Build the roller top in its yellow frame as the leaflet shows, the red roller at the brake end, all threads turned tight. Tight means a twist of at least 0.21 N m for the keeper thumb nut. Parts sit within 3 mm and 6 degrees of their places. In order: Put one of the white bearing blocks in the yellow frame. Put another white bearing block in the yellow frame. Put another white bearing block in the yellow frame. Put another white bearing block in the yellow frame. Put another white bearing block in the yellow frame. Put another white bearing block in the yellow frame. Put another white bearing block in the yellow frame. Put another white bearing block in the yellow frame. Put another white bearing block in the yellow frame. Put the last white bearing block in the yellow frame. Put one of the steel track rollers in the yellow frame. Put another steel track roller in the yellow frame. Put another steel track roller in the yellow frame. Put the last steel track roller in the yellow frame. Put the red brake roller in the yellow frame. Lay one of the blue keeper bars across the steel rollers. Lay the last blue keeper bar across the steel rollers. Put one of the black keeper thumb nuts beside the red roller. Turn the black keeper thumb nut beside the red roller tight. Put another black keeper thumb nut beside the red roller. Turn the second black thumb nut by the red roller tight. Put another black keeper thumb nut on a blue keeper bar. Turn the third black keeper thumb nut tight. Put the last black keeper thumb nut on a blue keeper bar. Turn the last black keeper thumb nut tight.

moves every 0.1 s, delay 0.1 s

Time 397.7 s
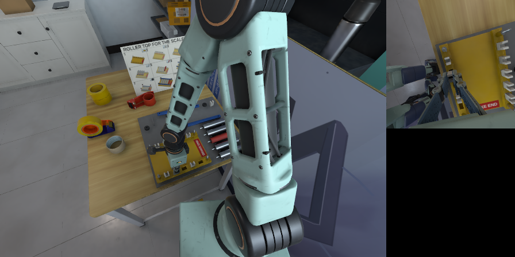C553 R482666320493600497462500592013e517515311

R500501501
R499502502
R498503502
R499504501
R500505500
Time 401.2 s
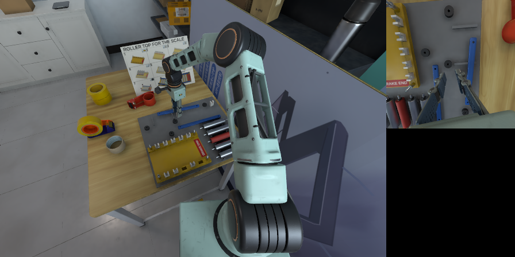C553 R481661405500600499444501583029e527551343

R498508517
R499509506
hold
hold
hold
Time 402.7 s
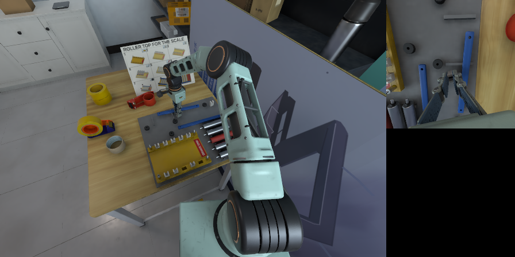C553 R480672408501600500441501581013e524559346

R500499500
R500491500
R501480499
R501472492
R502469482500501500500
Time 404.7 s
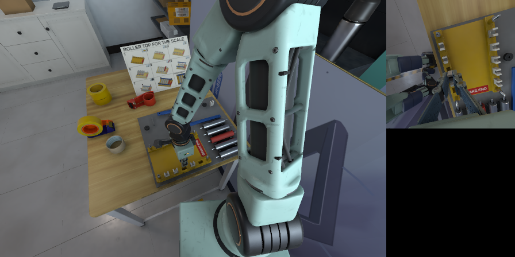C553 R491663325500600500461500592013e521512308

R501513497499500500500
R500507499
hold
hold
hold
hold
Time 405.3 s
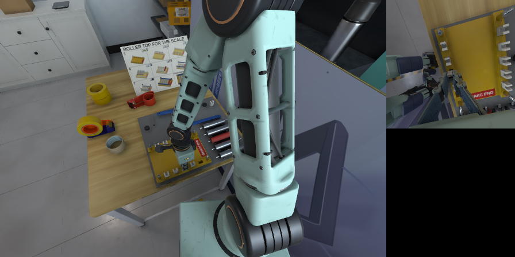C553 R491666324500600500461500592013e518514310

R499501501
R498502502500501500500
R498503502
R500504501
R500505500
R500505500
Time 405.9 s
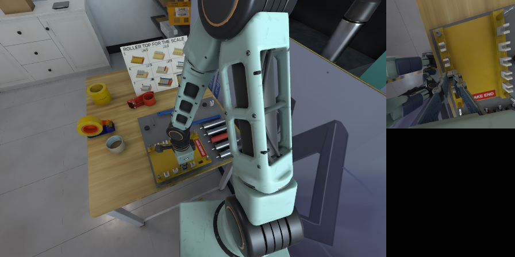C553 R491668325500600500462500592013e517515312

R500504500
R500504500
R500505500
R500505500
R500503500
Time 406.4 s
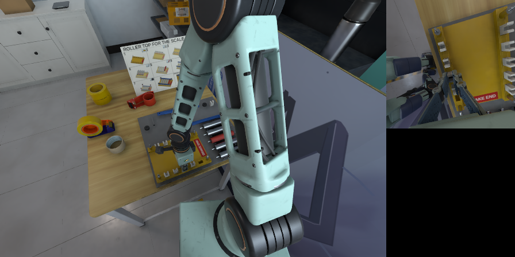C553 R491671325500600500462500592013e514517313

hold
hold
R500500500500500500512
hold
hold
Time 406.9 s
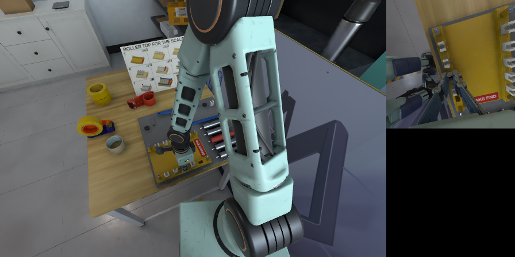C553 R491671325500600500462500592022e514517313

hold
R500495500
R500485501
R502475506501504500504
R505469513500510499500
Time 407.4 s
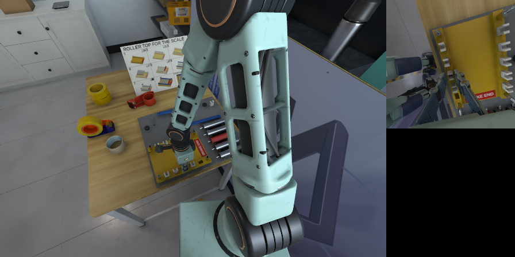C553 R491665326500600501464500593025e519513309

R510474526500521499500
R516487543500534500500
R519497554499543500500
R521500558499547500500
R522501558500547500500
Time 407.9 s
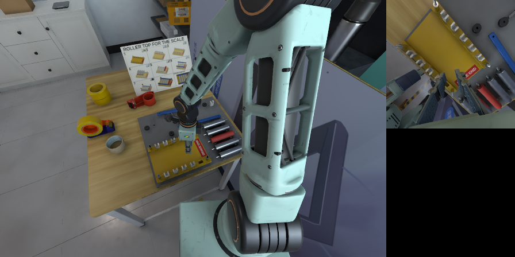C553 R500657348501600499528501596029e529514312

R523501558501547500500
R522501558501547499500
R522500558501547499500
R522500558501547500500
R522500558501547500500
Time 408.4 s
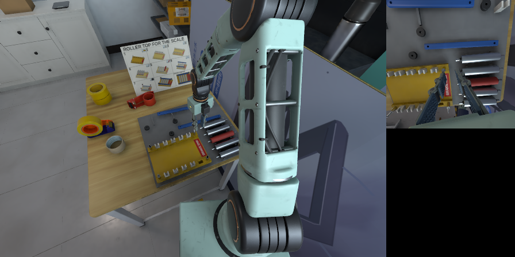C553 R512657380500600499593501537029e529523324

R522501558501547499500
R522501558501547499500
R523501558501547500500e499533526
R522501558501547500500e501538526
R521501557501546500500
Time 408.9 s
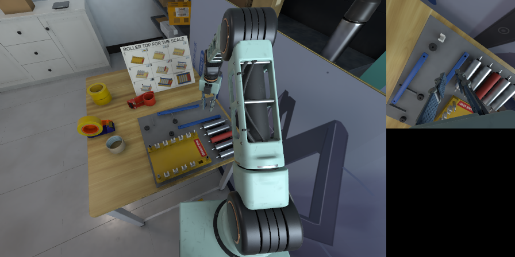C553 R524657412499600498586500450029e528542338

R520501554502543500500
R517504546502536499500
R511510531501524499500
R506514517502514500500
R503515507
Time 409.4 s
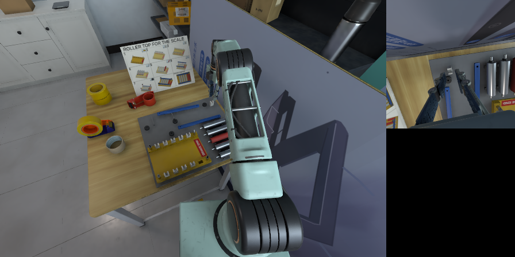C553 R531661431499600499545499411029e529565348

R501510502501501500500
hold
R500501500
hold
hold
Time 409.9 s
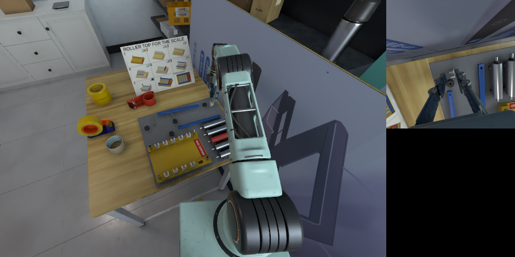C553 R531664432499600499545500410029e529567349

R498509498501498500500
R497518496501497499500
R498520497
R500516499500500500478
R500509500500500500500
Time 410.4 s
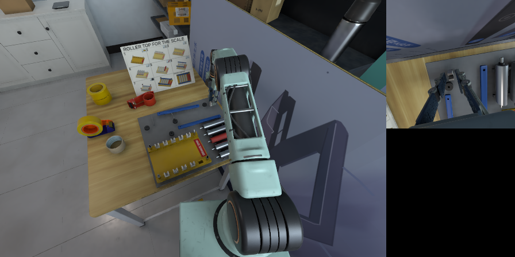C553 R531671431500600500547500412029e528568349

hold
hold
hold
hold
R500498500
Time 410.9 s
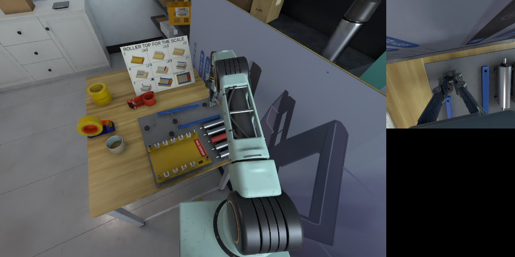C553 R531672431500600500547500412013e528570349

R500490500
R500479500
R500466498
R499460492
R495467477
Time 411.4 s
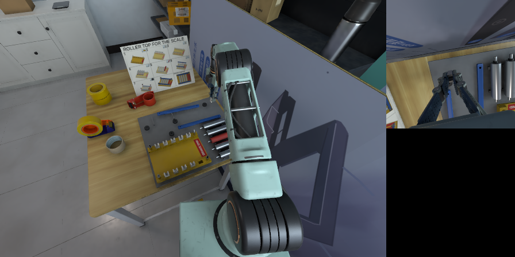C553 R531661430500600501547501412013e528564348

R491481459499501500500
R489492447499502500500
R489497442499502500500
R489500440
R488500440499501500500
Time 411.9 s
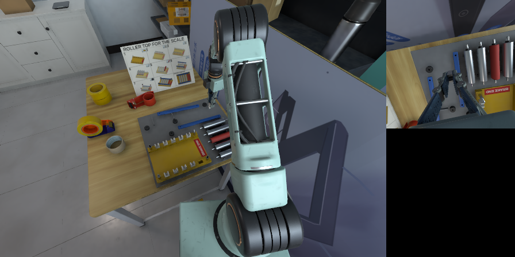C553 R525654402500600501545501411013e523532331

R488500440499502500500
R488500440498502500500
R488500440498502500500
R488499440
R489499441499501500500
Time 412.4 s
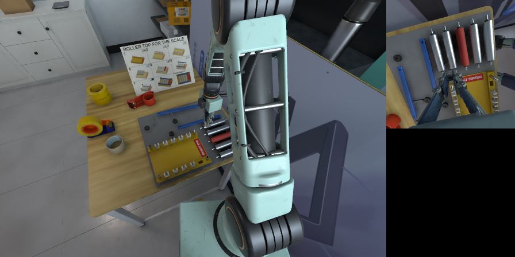C553 R518654370500600501542501409013e519516313

R489500441499502500500
R488500440
R488501442499501500500
R490506450498501500500
R493512461498501500500
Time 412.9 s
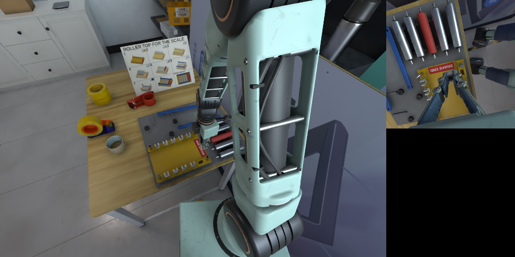C553 R512655339500600501539501408013e517507298

R496520478499501500500
R498525491
R499522498
R500514499
R500506499
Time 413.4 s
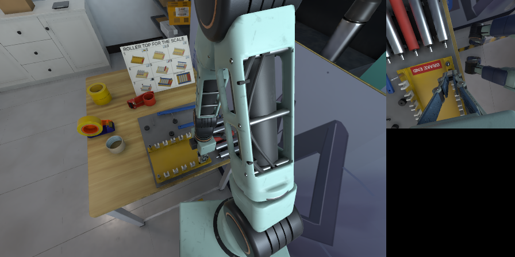C553 R511666332500600500539500408013e514512306

R500502500
hold
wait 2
R499501500
R498502501500500498500
R498504501
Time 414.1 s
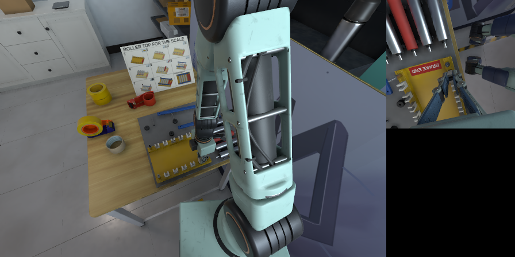C553 R510667332501600500539500408013e513513307

R498505500
R500505500
R500504500
R500504500
R500505500
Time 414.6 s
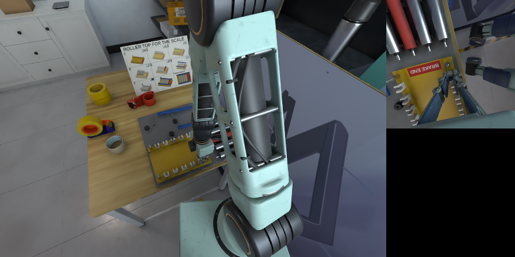C553 R510669332502600500539499408013e511515308

R500506500
R499505500
R499503500
hold
hold
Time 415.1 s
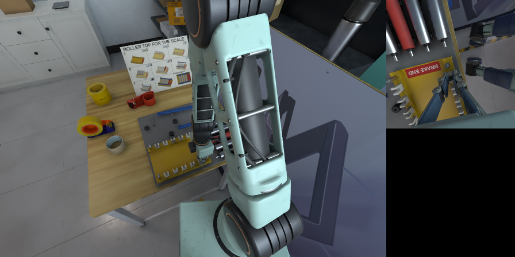C553 R510671332502600500538499408013e511516311

hold
R499501500500500500512
hold
hold
hold
R501499500
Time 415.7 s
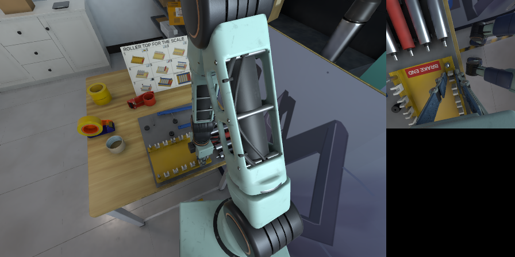C553 R510672332502600500538499408025e510517311

hold
R500495500
R500487500
R503477501500500500515
R508469503
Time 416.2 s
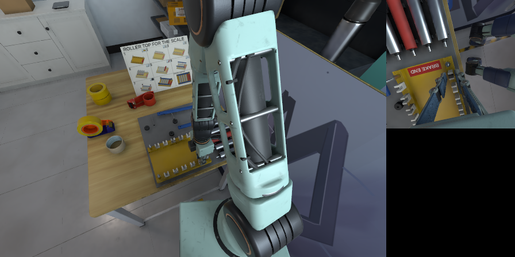C553 R510666333502600500539500408025e512512305

R520472507
R537484513
R550495518499500501500
R554499519
R553500518
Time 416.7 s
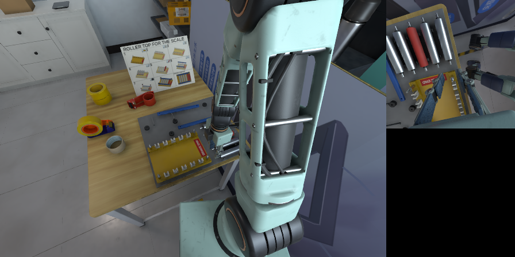C553 R531657340500600500538500408040e526508302

R549501517500500500500
R540505514
R525511509
R512514504
R505513502
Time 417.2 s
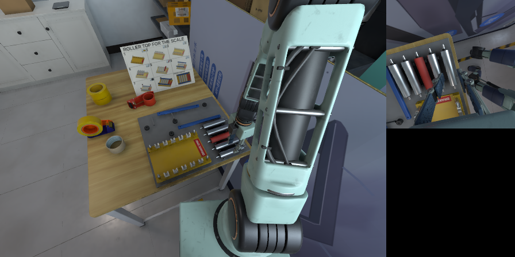C553 R549661346499600499538500408040e537513310

R501509500
hold
hold
R500500500
hold
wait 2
